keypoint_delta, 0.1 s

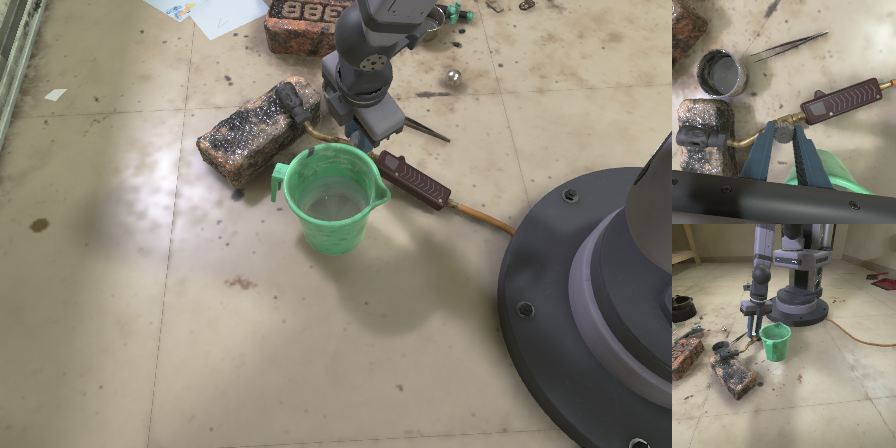R 23 673 516, -1 97 24, 54 20 -81, 26. Camera 775, -2 88 47, 100 2 0

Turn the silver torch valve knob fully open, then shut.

R500500500490504485510496515
